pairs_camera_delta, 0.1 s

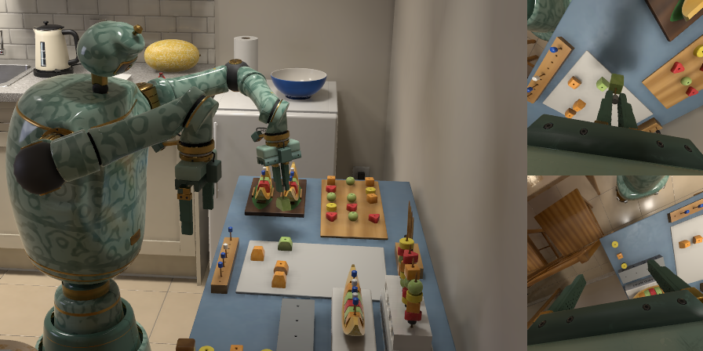R -127 77 1416, -1 93 37, 25 -35 90, 110. L 52 30 1986, 12 95 28, 88 -23 41, 11. Base. Camera 1721, 1 -93 -37

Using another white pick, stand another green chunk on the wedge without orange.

R: position x=+0 y=+0 z=+0 rotation rx=-0.1 ry=+0.0 rz=+0.0 | L: position x=-10 y=-17 z=+47 rotation rx=+0.0 ry=-9.7 rz=-2.8 grip=-2 | base forward=+0 left=+0 turn_left=+0.0
